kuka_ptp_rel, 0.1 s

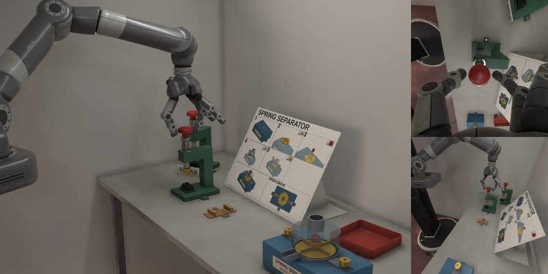R joints -22 52 -59 80 19 87 -47, 676 -139 1058, -1 0 -100, 95 -32 0, 58, tips 0 -42 176, 30 123 158, 0 40 178, -30 125 157. Torso joints 816. Base. Camera -626 -1369 1528, 72 64 -27, 65 -76 -3

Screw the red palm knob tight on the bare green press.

PTP_REL {A1 1.23, A2 -1.24, A3 2.65, A4 0.01, A5 -1.74, A6 -1.33, A7 -9.51}
GRIP(58.3)
